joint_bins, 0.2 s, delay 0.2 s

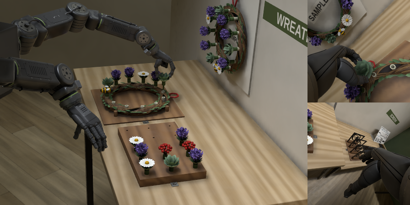R joints 117 23 -117 115 -113 69 -78, 499 -33 207, -1 0 -100, 100 -7 0, 81, tips 13 -10 103, 18 89 104, 3 90 105, -11 90 102, -24 88 86. L joints 59 92 -84 58 105 -32 1, 373 759 95, 0 0 -100, -79 -62 0, 41, tips 13 -13 105, 20 -66 105, 6 -66 105, -9 -36 47, -18 -35 42. Torso joints 766. Base. Camera 1197 -1110 957, -38 82 -44, 90 43 3

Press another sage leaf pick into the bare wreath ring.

128 128 128 128 128 128 128 255 128 128 128 128 128 128 128 128 128 128 128 128 128 128 128 128 128 128 128 128 128 128 83 128 128 128 128 128 128 128 128 128 128 128 128 128 128 128 128 128 128 128
